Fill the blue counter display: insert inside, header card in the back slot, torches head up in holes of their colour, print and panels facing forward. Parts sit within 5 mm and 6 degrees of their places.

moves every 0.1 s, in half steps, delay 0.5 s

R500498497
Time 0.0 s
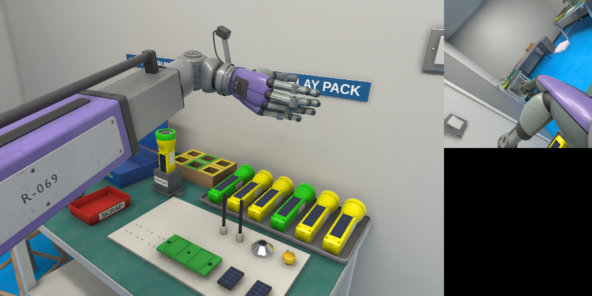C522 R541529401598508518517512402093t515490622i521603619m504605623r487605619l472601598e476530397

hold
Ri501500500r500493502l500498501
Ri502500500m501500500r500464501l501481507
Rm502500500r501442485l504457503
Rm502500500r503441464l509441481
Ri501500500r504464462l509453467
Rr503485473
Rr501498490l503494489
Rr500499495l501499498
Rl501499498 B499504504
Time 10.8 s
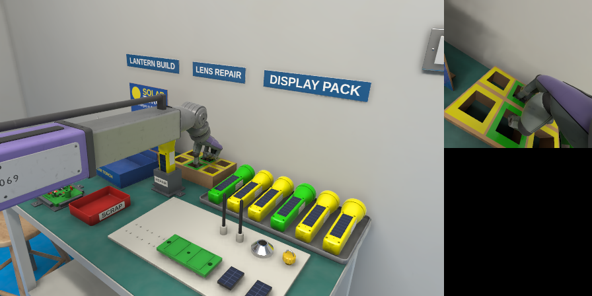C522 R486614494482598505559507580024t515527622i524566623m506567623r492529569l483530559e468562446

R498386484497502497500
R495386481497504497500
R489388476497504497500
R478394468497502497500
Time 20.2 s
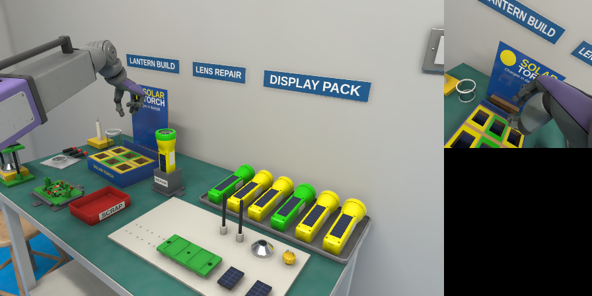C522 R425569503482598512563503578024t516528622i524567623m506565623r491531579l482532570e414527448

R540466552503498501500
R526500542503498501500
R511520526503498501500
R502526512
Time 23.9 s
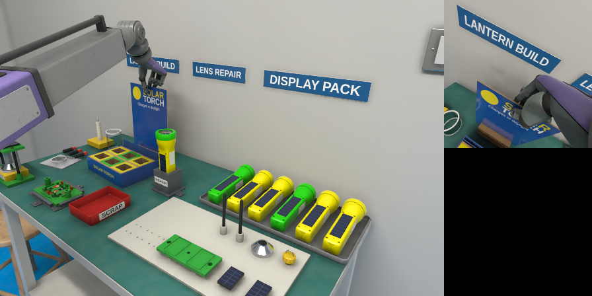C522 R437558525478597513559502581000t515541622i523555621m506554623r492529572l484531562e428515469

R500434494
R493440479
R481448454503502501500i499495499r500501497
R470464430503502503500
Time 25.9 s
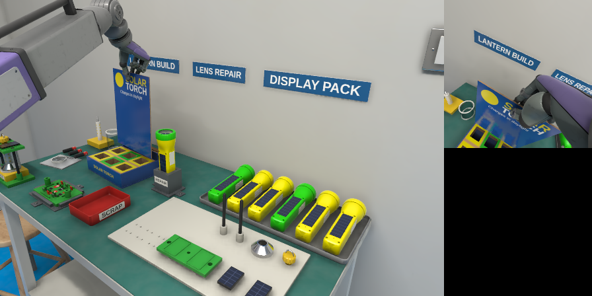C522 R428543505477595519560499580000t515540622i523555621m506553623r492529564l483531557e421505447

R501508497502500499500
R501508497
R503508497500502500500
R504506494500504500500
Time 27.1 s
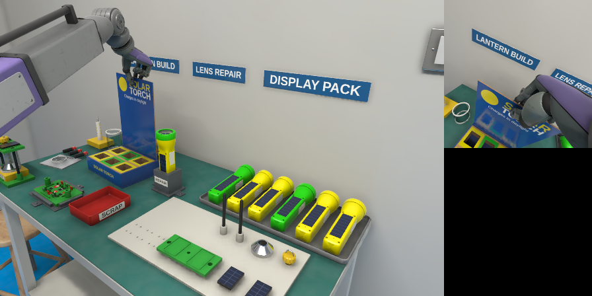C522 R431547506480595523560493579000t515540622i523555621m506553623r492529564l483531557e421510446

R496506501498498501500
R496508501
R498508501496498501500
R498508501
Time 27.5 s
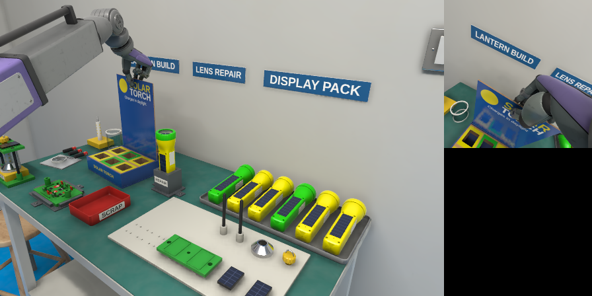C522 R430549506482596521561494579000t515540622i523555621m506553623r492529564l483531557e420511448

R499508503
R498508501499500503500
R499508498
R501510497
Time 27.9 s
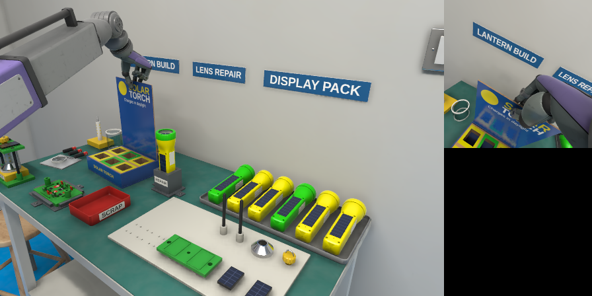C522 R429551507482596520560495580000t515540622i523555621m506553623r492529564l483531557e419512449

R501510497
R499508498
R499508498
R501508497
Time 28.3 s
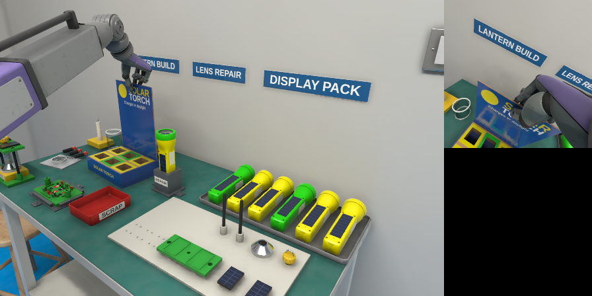C522 R429553508481596518560497580000t515540622i523555621m506553623r492529564l483531557e419513450

R501506497
R501506496
R499506496
R501504497
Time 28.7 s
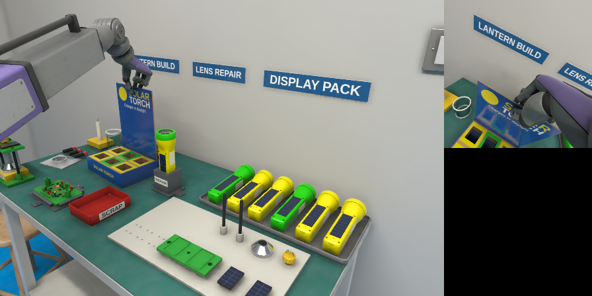C522 R429556508480596518560497580000t515540622i523554621m506553623r492529564l483531557e420515450

hold
R501498497
hold
hold
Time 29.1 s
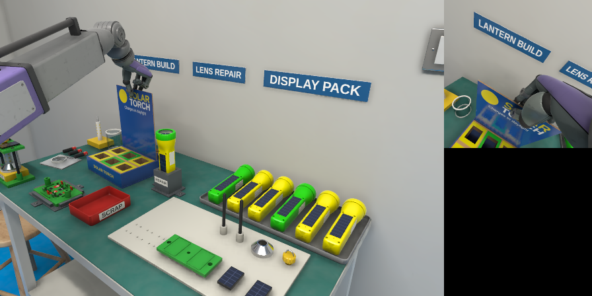C522 R429558508480596518560497580000t515540622i523554621m506553623r492529564l483531557e420517450

Rt500506498i500498499m500497498r500500499
Rt501500500i500501500m500499500r500501500l500501500
Rt500499500m500501500r499500500l499500500
Rr500499500l500499500
Rt500500499i500501500m500501499r500499500l501500500
Rt500499500m500501500l501500500
Rt500495500i500505501m500505500r500501500l500500501
Rt500493500i500507501m500508500r500500503l500501505
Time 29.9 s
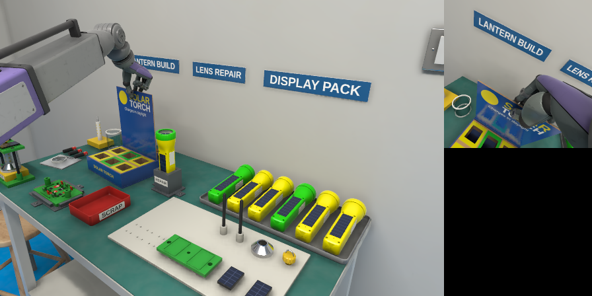C522 R429558508480596518560497580000t515540622i524555621m507554623r492529564l483531557e420518450

R501492496t500495500i500505501r499502509l500499507
R502478495l500501507
R506460494i500501500r499501504l500500506
R509442490500498500500r500501503l500500505
R514436480497494499500r500501503l500500504
R526448465494486496500r500501503
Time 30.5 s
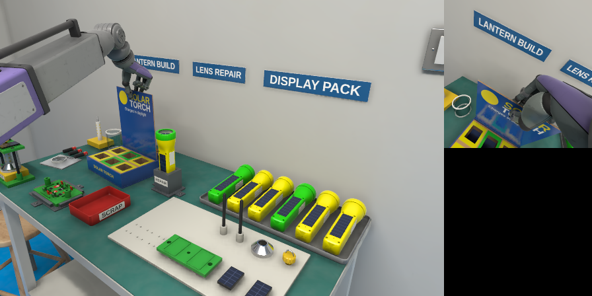C522 R429558508480596518560497580011t515534622i524560622m507560623r492529566l483531558e420518450

R535466449492476495500t500497500i500503500m500502500l500501502
R541486438491470493500t500494500i500506500m500506500r500500501l500501502
R546502432488466491500t500491500i500509500m500509500
R547512430488464490500t500489500i500510500m500511500l500501502
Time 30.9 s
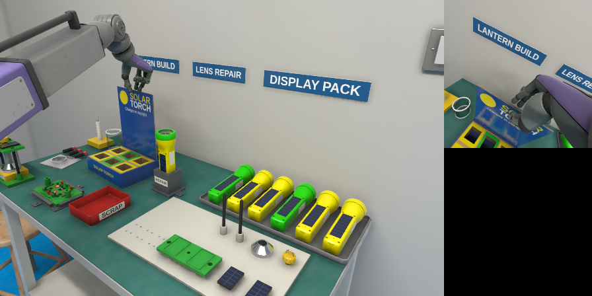C522 R430551507480596518559497580016t515532622i524563623m507563623r491530574l482531566e421512450

R548518432488464491500t500489500i500511500m500511500
R548522432488464491500t500492500
R548524432487464492500
R546526432487466492500
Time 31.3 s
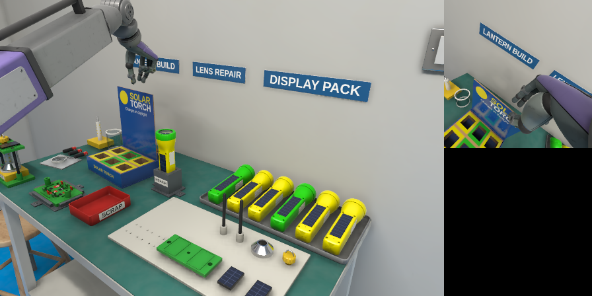C522 R436544498482598510547499588022t515529622i524566623m507566623r491531577l482531569e429504443

R545526435488468491500
R537522444491472493500
R529516456494478494500
R519510470494486496500
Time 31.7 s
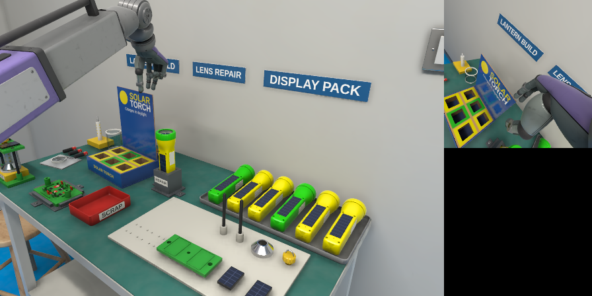C522 R446548484488599498523505597047t515517622i524579623m507579623r492531578l482532570e440506434

R511504483497492497500
R505500492
hold
hold
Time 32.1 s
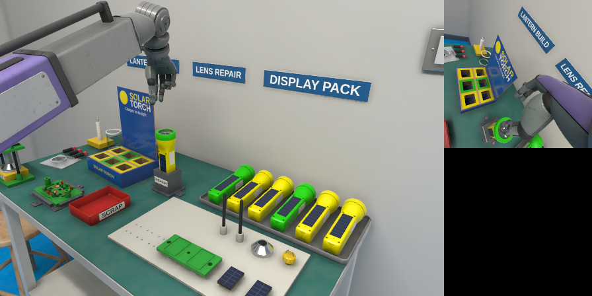C522 R455554471495599489501512599050t515515622i524580623m507580623r492531578l482532570e450509427

hold
B500498500
B502492500
B504482500
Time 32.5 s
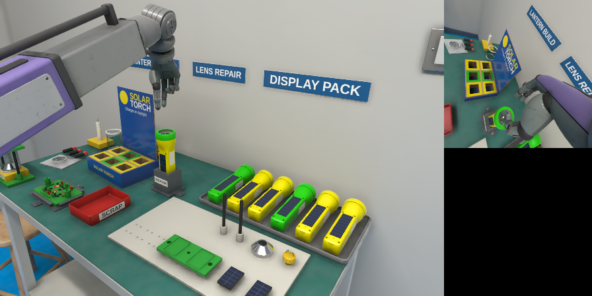C522 R458555467498599486494514599050t515515622i524580623m507580623r492531578l482532570e453510425

B507471500
B508461500
B511452500
B512445500
B514439500
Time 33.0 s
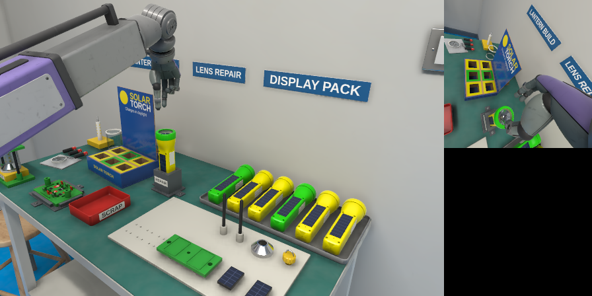C522 R458555466498599486494514599050t515515622i524580623m507580623r492531578l482532570e454510425

B514435500
B515432500
B515431500
B515432500
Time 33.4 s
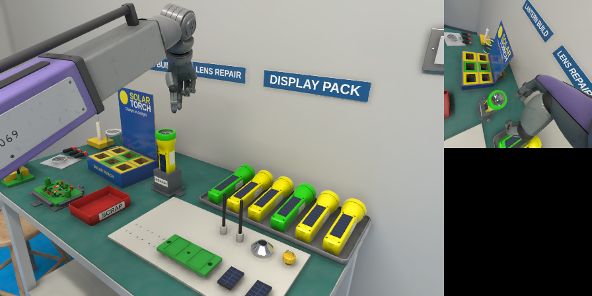C522 R470555460498599486494514599050t515515622i524580623m507580623r492531578l482532570e467510417

B514436500
B514440500
B512447500
B510455500
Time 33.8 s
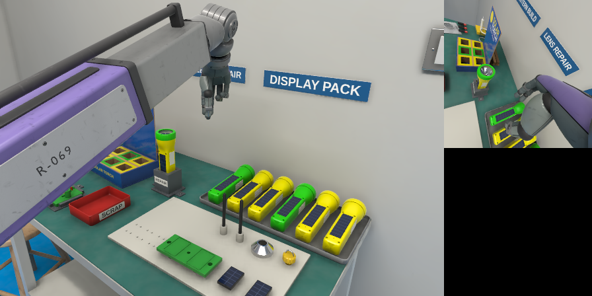C522 R496555445498599486494514599050t515515622i524580623m507580623r492531578l482532570e491510404

B508464500
B506474499
B503485500
R497498499500500500500
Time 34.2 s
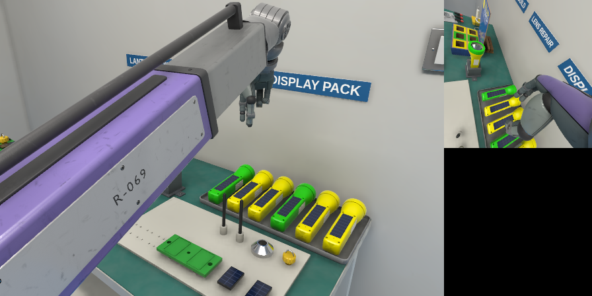C522 R521555432498599486494514599050t515515622i524580623m507580623r492531578l482532570e515510391

hold
hold
hold
hold
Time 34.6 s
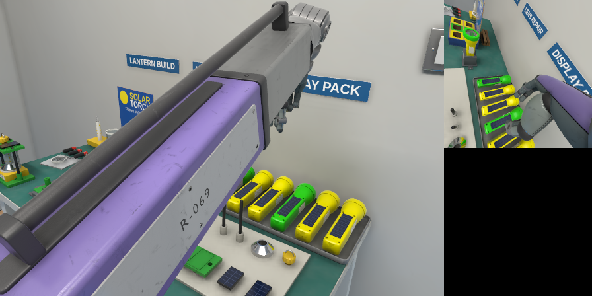C522 R535555424498599486494514599050t515515622i524580623m507580623r492531578l482532570e530510383

R501500497
R501510497e500512500
R501526497e500528500
R499542496e500546500
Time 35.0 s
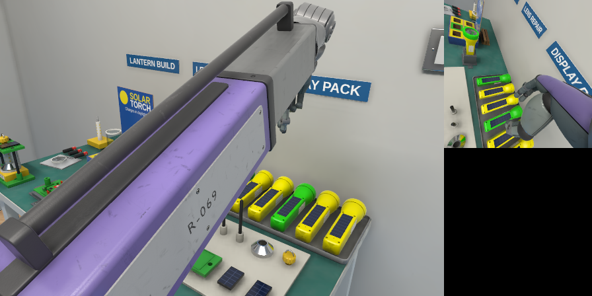C522 R536555424498599486494514599050t515515622i524580623m507580623r492531578l482532570e531510383

R499552496e499554498
R499558498e497558499
R501552497e500554500
R501548497e500550500
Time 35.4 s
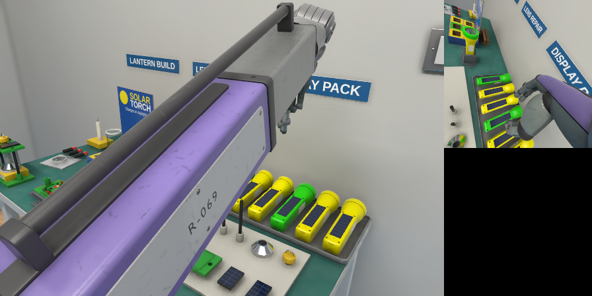C522 R536556424498599486494514599050t515515622i524580623m507580623r492531578l482532570e531511383

R501544497e500546500
R501538497e500542500
R501522497e500524500
hold
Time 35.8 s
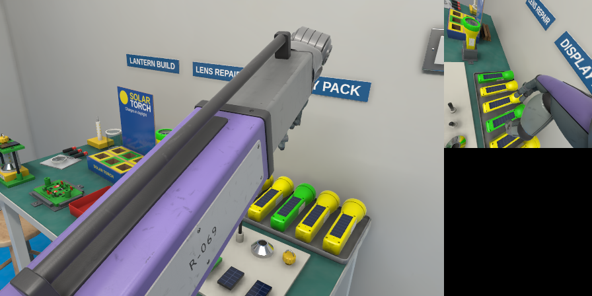C522 R536567424498599486494514599050t515515622i524580623m507580623r492531578l482532570e531521383

hold
hold
hold
hold
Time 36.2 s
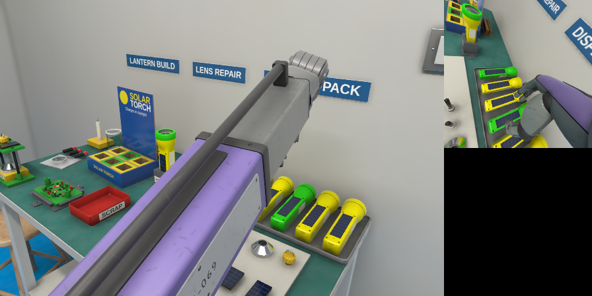C522 R536577424498599486494514599050t515515622i524580623m507580623r492531578l482532570e531531383

R499494496
R499484496e497486499
R499472498e500474500
R501460497e501462502
R501452497e500454500
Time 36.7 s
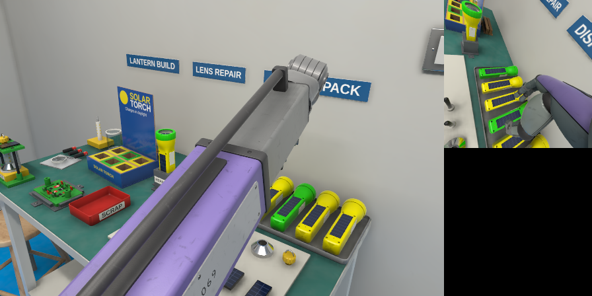C522 R536578424498599486494514599050t515515622i524580623m507580623r492531578l482532570e531532383

R501444497e501448502
R501438497e501442502
R501444497e501448502
R501448497e502450499
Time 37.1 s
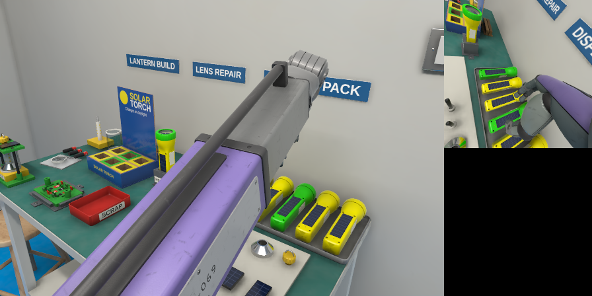C522 R536575424498599486494514599050t515515622i524580623m507580623r492531578l482532570e531529383

R499452498e500454500
R499460496e500462500
R499456496e500458500
R501452497e500454500
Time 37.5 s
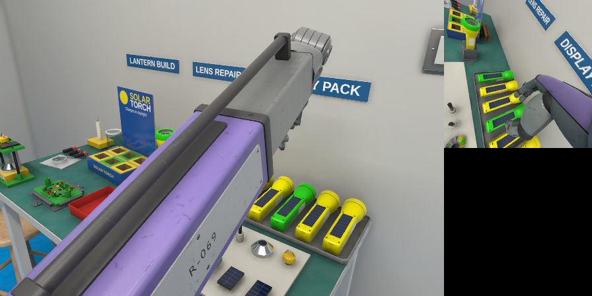C522 R536564424498599486494514599050t515515622i524580623m507580623r492531578l482532570e531519383

R501458497e503462501
R501460497e502462499
R501462496e500464500
R501458496e500460500
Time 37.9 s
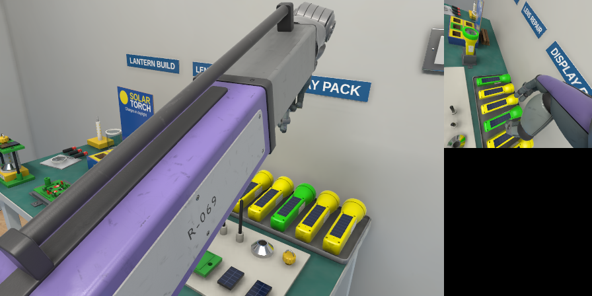C522 R536554424498599486494514599050t515515622i524580623m507580623r492531578l482532570e531509383

R501452497e500454500
R499456498e500458500
R499460498e500462500
R501464497e500464500
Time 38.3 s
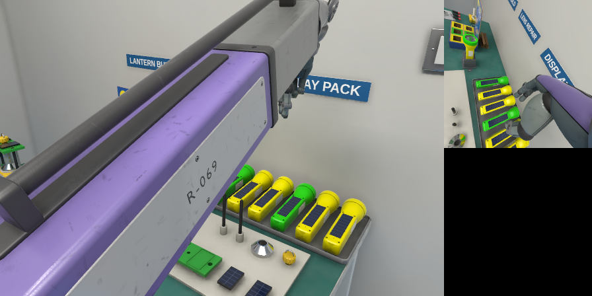C522 R536546424498599486494514599050t515515622i524580623m507580623r492531578l482532570e531500383

R501460497e500460500
R501462496e499462498
R501470496e497470499
R501482497
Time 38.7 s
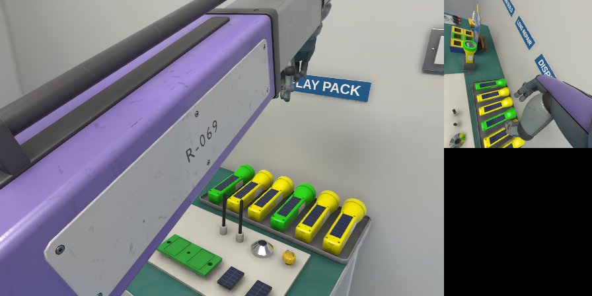C522 R536537424498599486494514599050t515515622i524580623m507580623r492531578l482532570e531492383

hold
hold
hold
hold
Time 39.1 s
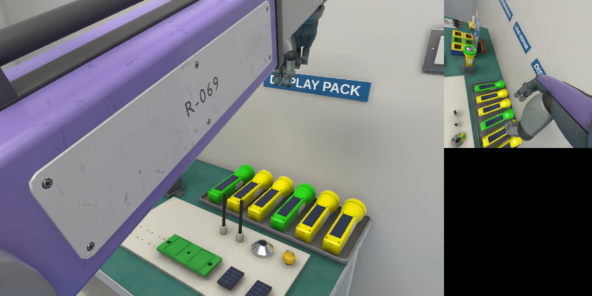C522 R536530424498599486494514599050t515515622i524580623m507580623r492531578l482532570e531484383

B500503500
B502513500
B503523500
B503524500
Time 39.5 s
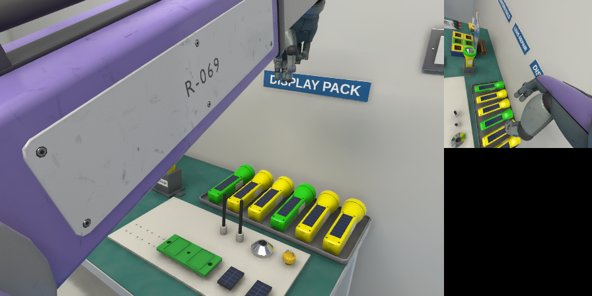C522 R536528424498599486494514599050t515515622i524580623m507580623r492531578l482532570e531482383

B502515500
hold
hold
hold
hold
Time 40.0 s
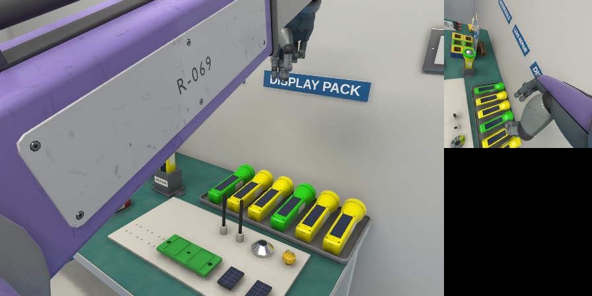C522 R534527427498599486494514599050t515515622i524580623m507580623r492531578l482532570e528482386

hold
hold
hold
R511510494502496499500
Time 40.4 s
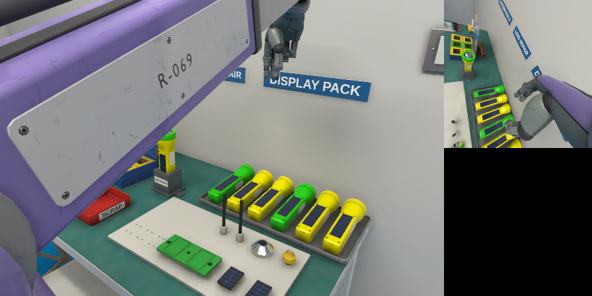C522 R531527430498599486494514599050t515515622i524580623m507580623r492531578l482532570e526482389

R523526492502490499500
R541548489504482499500
R555566487505474496500
R566578483507470495500
